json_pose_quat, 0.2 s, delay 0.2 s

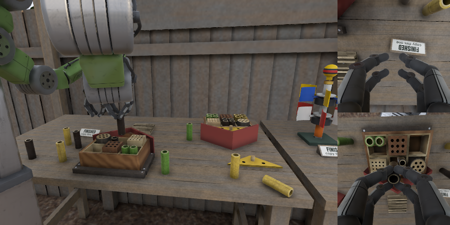R 308 27 185, 0 0 -100, -40 92 0, 0, tips 19 -7 146, 18 8 146, -18 8 146, -18 -9 146. L 422 308 118, 0 0 -100, -40 92 0, 18, tips 19 17 147, 18 -17 146, -18 -17 146, -18 17 146. Base. Camera -198 -526 404, 80 53 -29, 55 -84 -2
{"right": {"position": [0.308, 0.027, 0.185], "rotation": [0.000, 0.206, -0.979, -0.001], "gripper": 0.000, "thumb": [0.019, -0.007, 0.146], "index": [0.018, 0.008, 0.146], "middle": [-0.018, 0.008, 0.146], "ring": [-0.018, -0.009, 0.146]}, "left": {"position": [0.422, 0.308, 0.118], "rotation": [0.000, 0.205, -0.979, 0.000], "gripper": 0.018, "thumb": [0.019, 0.017, 0.147], "index": [0.018, -0.017, 0.146], "middle": [-0.018, -0.017, 0.146], "ring": [-0.018, 0.017, 0.146]}, "base": [0.000, 0.000, 0.000]}

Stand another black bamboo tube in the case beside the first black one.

{"right": {"position": [0.308, 0.027, 0.167], "thumb": [0.019, -0.005, 0.145], "index": [0.018, 0.006, 0.146], "middle": [-0.018, 0.005, 0.145], "ring": [-0.018, -0.006, 0.145]}, "left": {"rotation": [0.000, 0.205, -0.979, -0.001], "gripper": 0.019, "thumb": [0.019, 0.016, 0.147], "middle": [-0.018, -0.018, 0.146], "ring": [-0.018, 0.018, 0.146]}}
